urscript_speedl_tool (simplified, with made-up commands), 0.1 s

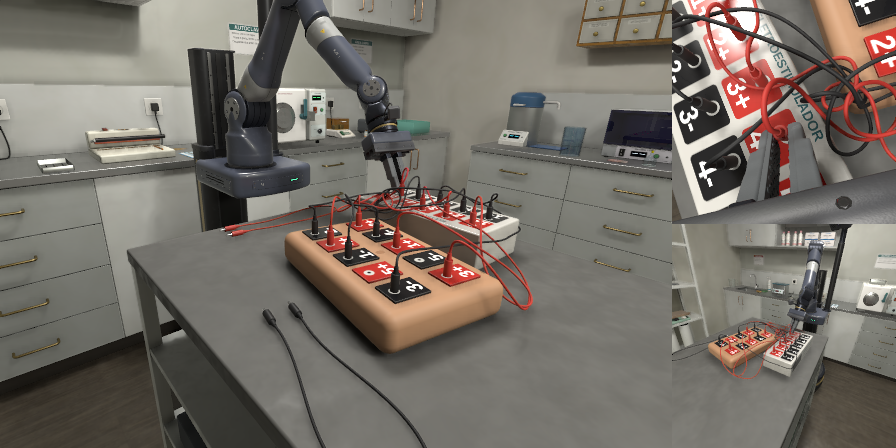R 146 205 836, 26 85 -46, -87 0 -49, 11. Base. Camera 1170, 1 34 94, 100 -2 0

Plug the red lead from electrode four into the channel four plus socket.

speedl(in_tool([-0.012, 0.001, 0.017, 0.00, 0.00, 0.00]), a=5)
rq_move(255)
set_base([0.000, 0.000, 0.00])
